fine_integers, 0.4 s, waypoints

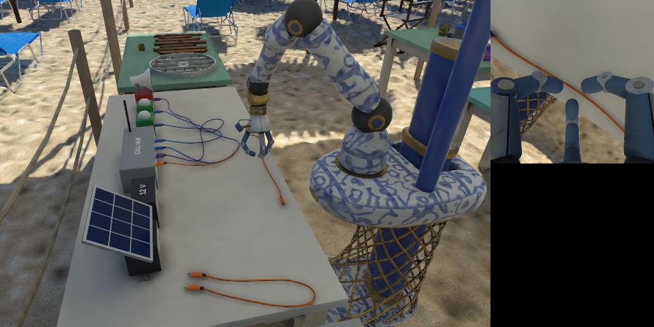R 335 -202 56, 4 31 -95, -3 -95 -31, 26, tips 0 -21 132, 18 10 132, -18 10 133. Base. Camera 638 849 735, -20 -82 -54, -97 23 1
33480,-20154,5592,-28240,457,-453,2592,0,-2114,13233,1827,1026,13241,-1816,1013,13288,0,0,0

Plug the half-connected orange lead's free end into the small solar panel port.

32316,-20004,4941,-28309,-616,-78,2590,0,-2152,13213,1778,1030,13200,-1804,1014,13294,2,-3,0
